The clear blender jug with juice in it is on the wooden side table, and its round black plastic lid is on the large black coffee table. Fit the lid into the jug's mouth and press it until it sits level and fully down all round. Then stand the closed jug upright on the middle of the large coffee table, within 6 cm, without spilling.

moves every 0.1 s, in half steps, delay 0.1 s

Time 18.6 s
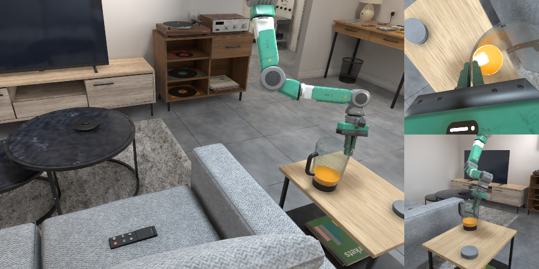C530 R656666511495594466401492493007e575602549

R499500498500500500533
hold
hold
hold
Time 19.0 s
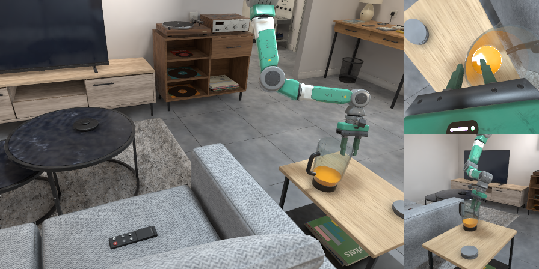C530 R656666510495594466400493493040e574602549

hold
R498498501
R496496501499500498500
R496482499
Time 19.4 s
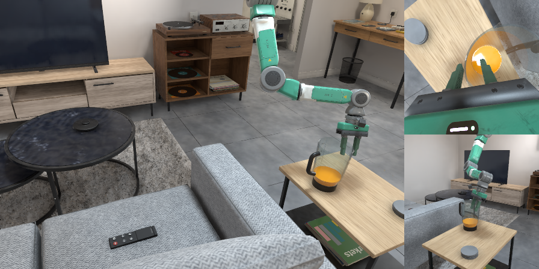C530 R656666510495594466401492493040e574602549

R498464501
R499444498
R500432500
R500432500
